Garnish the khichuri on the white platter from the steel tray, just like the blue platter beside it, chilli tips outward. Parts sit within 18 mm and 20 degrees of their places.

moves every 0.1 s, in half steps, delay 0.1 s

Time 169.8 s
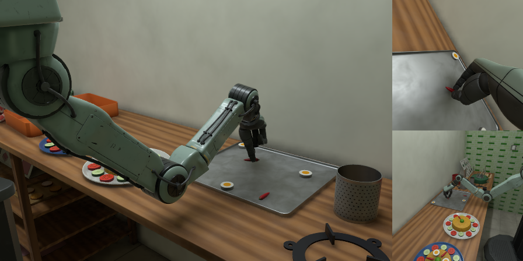C519 R542628547516599497523500597000t520545648i522566650m508553585r487549575e475608464

R400490498499468498500
R394488496499468498500
R393488497499468498500
R391488498499468498500
R391488498499468498500
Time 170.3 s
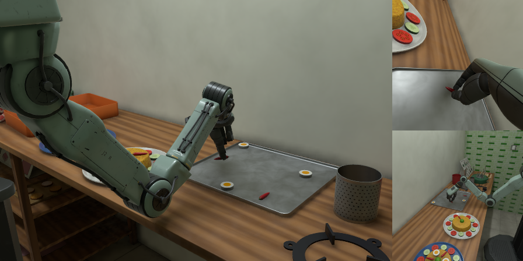C519 R515625546520598502492500600000t520545648i522566650m508553585r487549575e464616461

R392488495500468500500
R392488495500466500500
R393488497500466500500
R393490497500468500500
R393490497499468498500
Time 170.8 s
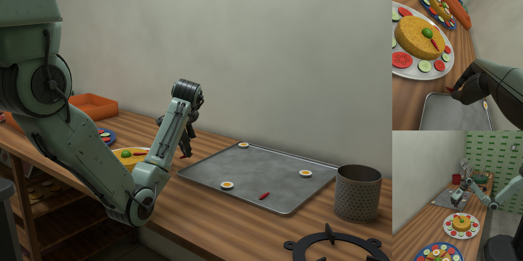C519 R485621546521597509462500592000t520545648i522566650m508553585r487549575e454621460

R392490495501468497500
R393490497502468499500
R397492497500468500500
R402494497500466500500
R410496495502466499500
